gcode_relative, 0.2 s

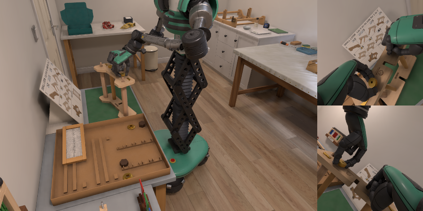R 438 41 239, 54 34 -77, 64 42 64, 0, tips 21 44 80, 17 49 125, 6 44 74, -10 41 66, -22 39 59. L 402 149 247, -2 2 -100, -99 15 2, 21, tips 16 -27 125, 23 -64 125, 6 -62 125, -10 -40 66, -22 -39 59. Base. Camera 565 1253 750, -27 -80 -54, -95 32 0

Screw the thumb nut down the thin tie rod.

T2 G91 G1 X0.2 Y-0.8 Z-0.1 A-0.3 B0.2 C-18.7 S3.9
T2 M100 (thumb) -0.4 -7.7 -3.1
T2 M100 (index) 0.0 3.7 -1.2
T2 M100 (middle) 0.0 2.0 -1.0
T2 M100 (ring) 0.0 0.0 -2.0
T2 M100 (little) 0.9 -0.2 -2.3
